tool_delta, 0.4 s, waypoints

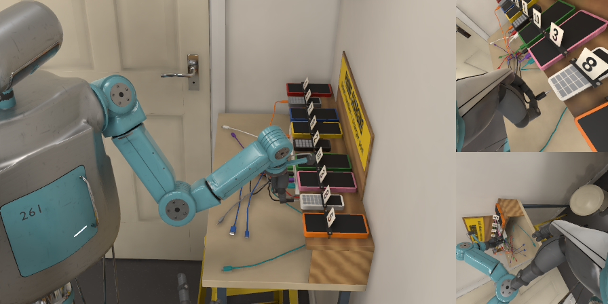R -54 871 771, 8 -21 98, 58 80 12, 96, tips 15 -12 123, 21 106 124, 4 106 125. L 150 938 1144, 12 94 -31, 6 -32 -94, 0, tips 17 -37 106, 19 -51 108, 7 -45 63. Base. Camera 1072, 0 56 83, 100 0 0

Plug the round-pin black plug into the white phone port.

R500500500t500500500 L506503501500500500501t501491495i502508495m500500500
